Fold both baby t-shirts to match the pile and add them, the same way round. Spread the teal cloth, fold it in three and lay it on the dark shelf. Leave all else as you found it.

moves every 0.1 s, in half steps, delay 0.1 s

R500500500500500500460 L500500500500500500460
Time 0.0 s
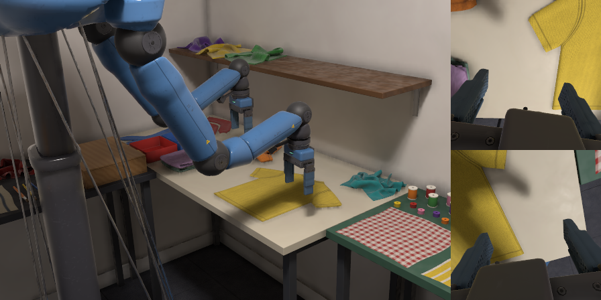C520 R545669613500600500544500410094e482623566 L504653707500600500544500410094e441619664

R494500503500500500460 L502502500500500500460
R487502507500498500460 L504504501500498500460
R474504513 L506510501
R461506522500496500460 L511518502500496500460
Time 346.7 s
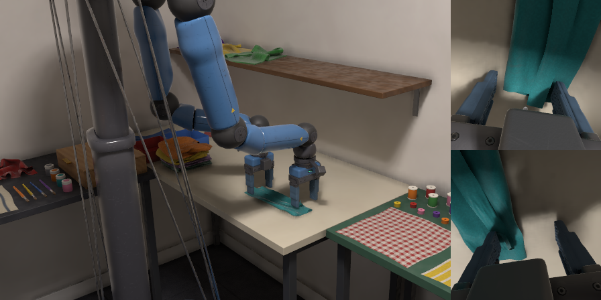C520 R553691632500600500581500559073e495610582 L518693665500600500419500441072e441614666

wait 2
R500500500
hold
R500500500500500500460
R500498500500500500460
R500496498500500500460
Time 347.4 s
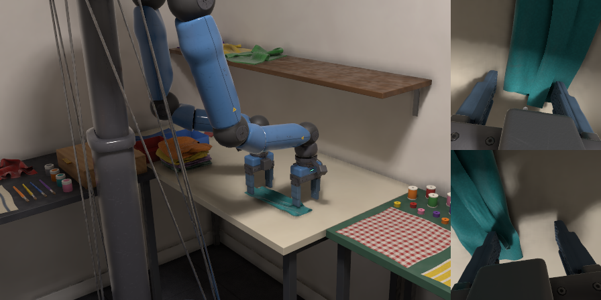C520 R554691633500600500581500559073e496610583 L518693665500600500419500441072e441614666

R494496491
R489496486500500500473
R487498486
R487498486
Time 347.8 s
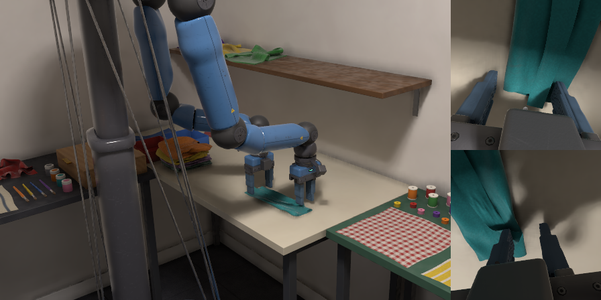C520 R552690631500600500581500559032e494611581 L518693665500600500419500441072e441614666

hold
R498500498
hold
hold
hold
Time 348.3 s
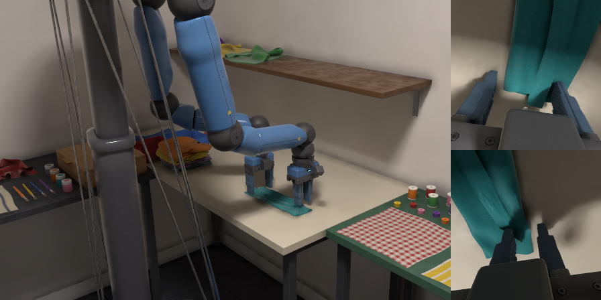C520 R551690630500600500581500559030e492611579 L518693665500600500419500441072e441614666

hold
R500498500500500500470
hold
R500500500
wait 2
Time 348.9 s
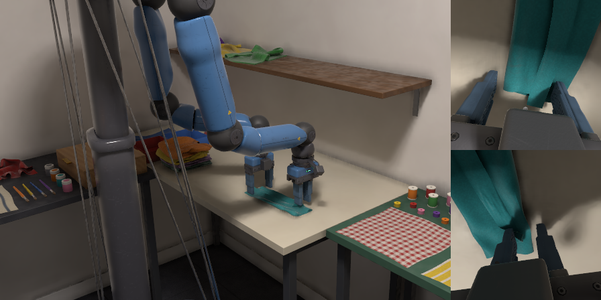C520 R551690630500600500581500559021e492611579 L518693665500600500419500441072e441614666

hold
hold
hold
R497500496
R493500493
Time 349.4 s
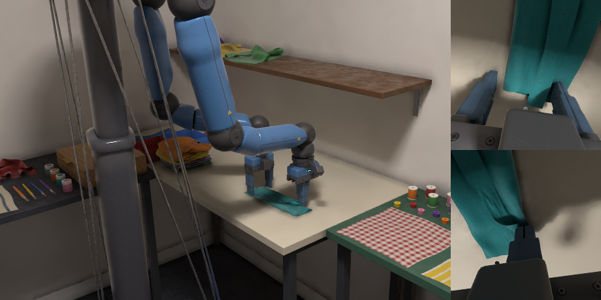C520 R551690630500600500581500559001e492611579 L518693665500600500419500441072e441614666

R491500494
hold
R498500498
hold
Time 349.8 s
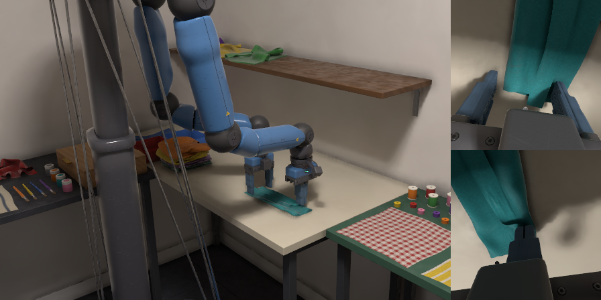C520 R549690629500600500581500559001e491612578 L518693665500600500419500441072e441614666

R500500500
hold
hold
R500494498
R502490498
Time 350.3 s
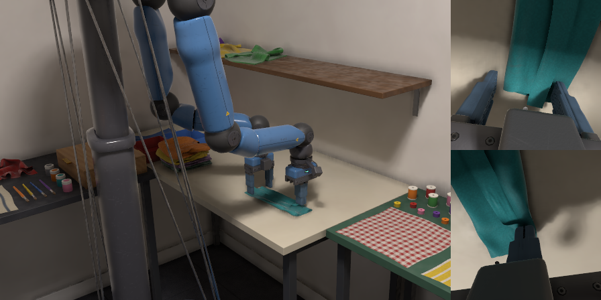C520 R549690628500600500581500559001e490612578 L518693665500600500419500441072e441614666

R501486496
R501482494
R498482490
R498480490
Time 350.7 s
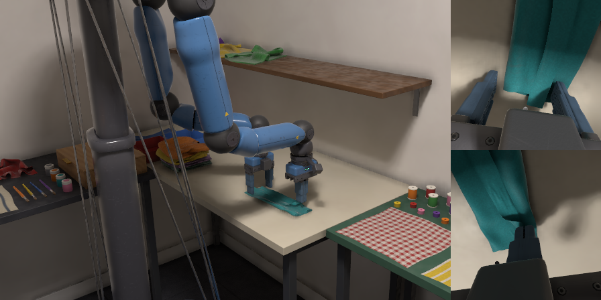C520 R549688628500600500581500559001e490612577 L518693665500600500419500441072e441614666

R496482491
R497486493
hold
hold
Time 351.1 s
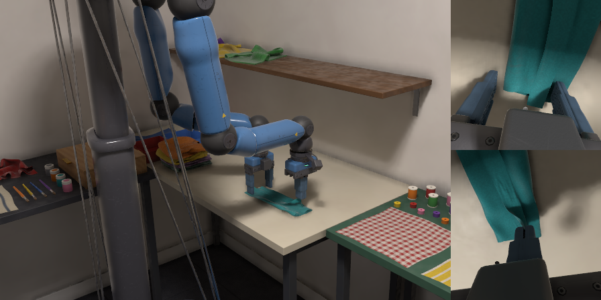C520 R549683625500600500581500559001e488613575 L518693665500600500419500441072e441614666

hold
hold
R504506501
R507514503
R509522502
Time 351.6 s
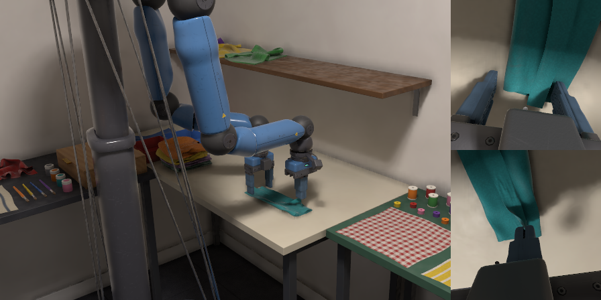C520 R549684625500600500581500559001e488613575 L518693665500600500419500441072e441614666

R511526504
R511528502
R508528500
R504524499
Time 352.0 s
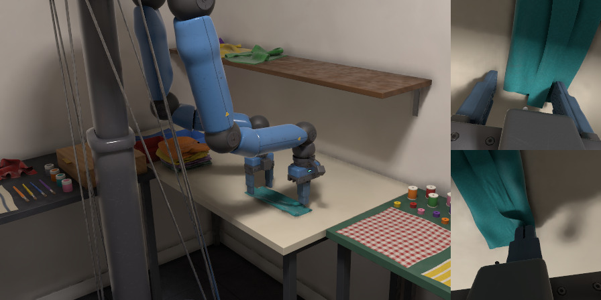C520 R551689626500600500581500559001e491612577 L518693665500600500419500441072e441614666

R502518500
R500512500
hold
L500500500
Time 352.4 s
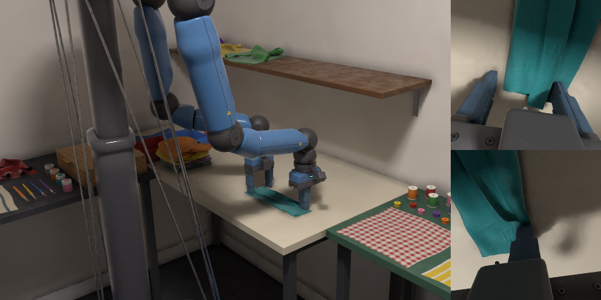C520 R552693626500600500581500559000e492612578 L518693665500600500419500441072e441614666

L500496502
L502496502
L505498503
L507500505
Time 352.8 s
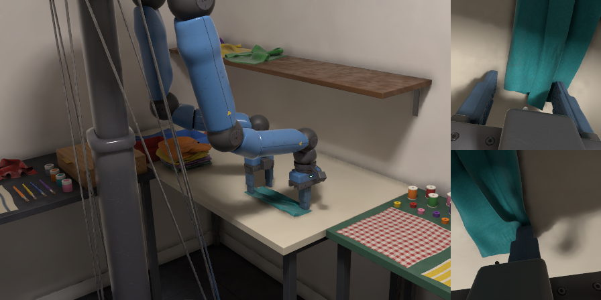C520 R552693626500600500581500559000e492612578 L518693665500600500419500441072e441614666

L509500504
L509498504
L507498507
L505498505
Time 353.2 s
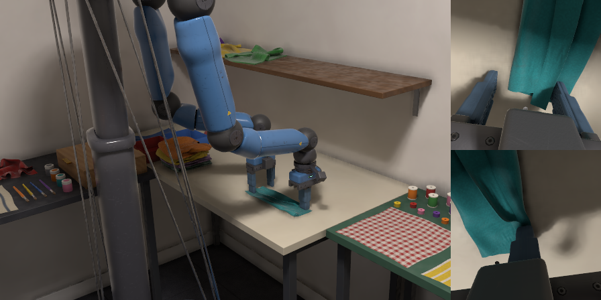C520 R552693626500600500581500559000e492612578 L520693666500600500419500441072e442614666

L505496505
L507496505
L509496504
L507496505
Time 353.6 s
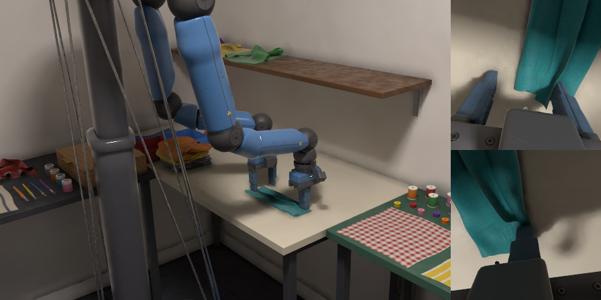C520 R552693626500600500581500559000e492612578 L521692667500600500419500441072e444613666

L505496503
L502498502
hold
hold
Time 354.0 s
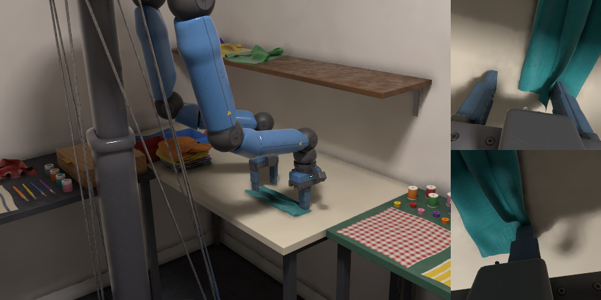C520 R552693626500600500581500559000e492612578 L522691668500600500419500441072e445613667

hold
L502500502
L505500503
L507500505
L507498505
L507498507
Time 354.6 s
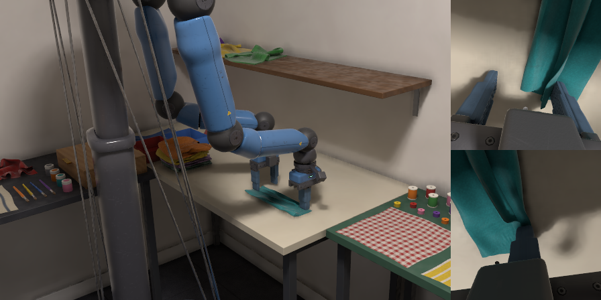C520 R552693626500600500581500559000e492612578 L523692668500600500419500441072e446613667

L507500507
L507502505
L507502505
L509500506
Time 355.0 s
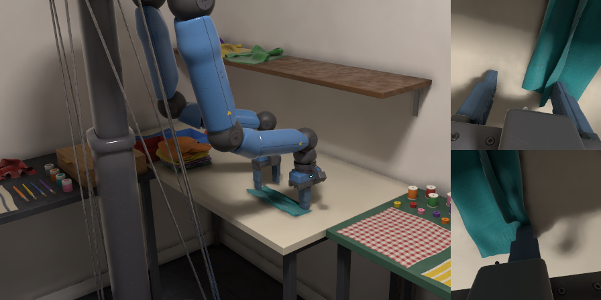C520 R552693626500600500581500559000e492612578 L525692670500600500419500441072e447613667

L509500506
L505500505
L503502504
hold
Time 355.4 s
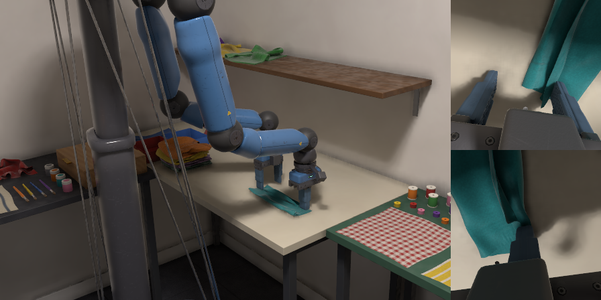C520 R552693626500600500581500559000e492612578 L527692671500600500419500441072e449613667

hold
hold
L500496500507500493460
L498492498511500486460
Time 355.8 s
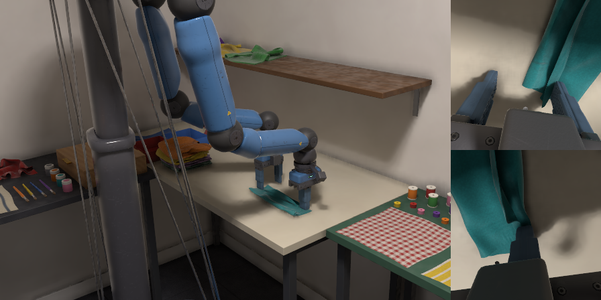C520 R552693626500600500581500559000e492612578 L527692671500600500419500441072e450613667

L491492494513500481460
L486494489513500481500
L481498485513500481460
L481500487513500483500
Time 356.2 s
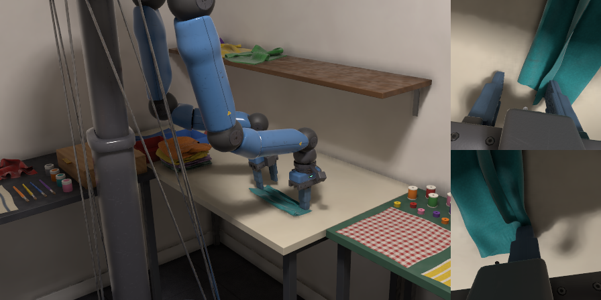C520 R552693626500600500581500559000e492612578 L525690669515598510421518442048e440614666

L490500492508500490500
L497500496
hold
hold
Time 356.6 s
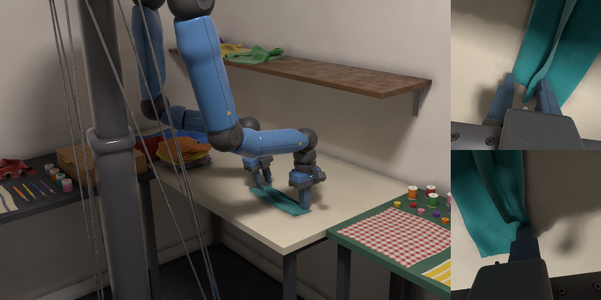C520 R552693626500600500581500559000e492612578 L522690668521597515422526443030e433614667

hold
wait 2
R500502500 L497496494497506505528
L496494489494512509500
L502496489491516514500
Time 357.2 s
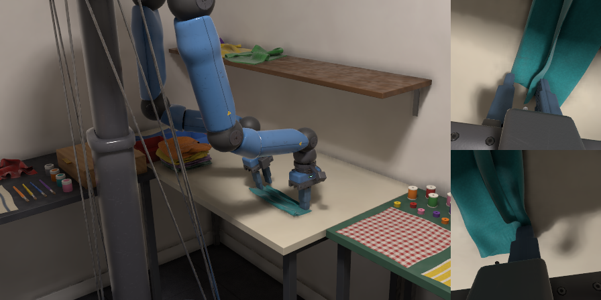C520 R552693626500600500581500559000e492612578 L522690667520597514421524444030e433614667

L506500491489518518500
L515502493490518520500
L520504496490516520500
L516504497491512516500
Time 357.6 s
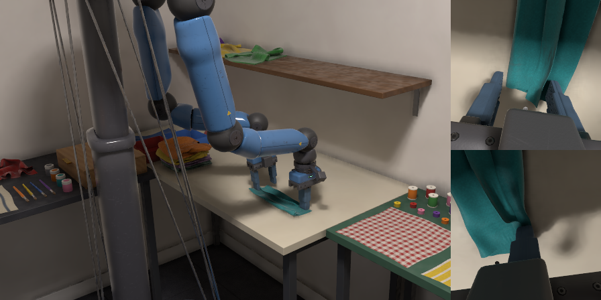C520 R552693626500600500581500559000e492612578 L524690665508600505412510454058e441614666

L508506498494506509500
hold
hold
hold
